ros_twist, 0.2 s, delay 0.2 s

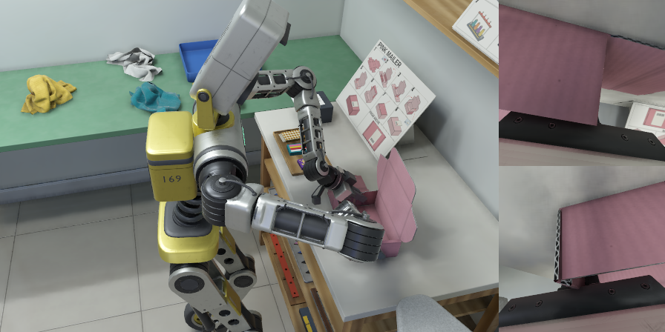R 493 -118 22, 59 -1 -81, -1 100 -2, 10. L 496 93 39, 78 0 -63, -1 100 0, 2. Base. Camera 32 -965 1121, 7 75 -66, 100 -9 0

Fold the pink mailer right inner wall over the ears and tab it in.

right_twist: {linear: {x: 0.016, y: -0.001, z: 0.018}, angular: {x: 0.07, y: -0.24, z: 0.04}}
right_gripper: {position: 0.008}
left_twist: {linear: {x: 0.000, y: 0.000, z: 0.000}, angular: {x: 0.00, y: 0.00, z: 0.00}}
left_gripper: {position: 0.000}
cmd_vel: {linear: {x: 0.000, y: 0.000}, angular: {z: 0.00}}
